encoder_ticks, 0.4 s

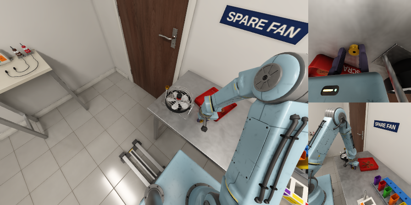R joints -30 36 4 125 -12 22 -7, 407 220 15, 0 0 -100, -64 77 0, 35. Torso joints 484. Camera -7 232 660, 42 38 -83, 67 -74 0
1712,2458,2089,3471,1912,2297,1969,35,484

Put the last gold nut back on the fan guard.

1712,2457,2089,3471,1911,2299,1968,0,484
